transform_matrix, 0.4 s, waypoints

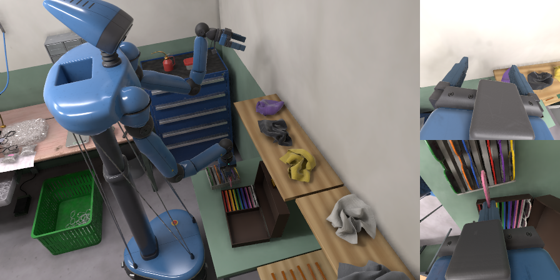R 463 -64 121, 0 0 -100, 100 -7 0, 4. L 676 235 743, 87 -32 -37, -35 -94 0, 94. Base. Camera 167 -1256 1463, 13 74 -66, 96 -26 -9
right matrix: 0.072 0.997 -0.003 0.463 0.997 -0.072 0.001 -0.064 0.001 -0.003 -1.000 0.121; gripper: 0.004
left matrix: 0.350 -0.346 0.870 0.676 -0.129 -0.938 -0.322 0.235 0.928 0.000 -0.373 0.743; gripper: 0.094
base: 0.000 0.000 0.000

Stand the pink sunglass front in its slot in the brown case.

right matrix: 0.134 0.991 -0.002 0.546 0.991 -0.134 -0.003 -0.186 -0.003 -0.002 -1.000 0.103; gripper: 0.005
left matrix: 0.350 -0.346 0.871 0.676 -0.129 -0.938 -0.321 0.234 0.928 0.000 -0.373 0.743
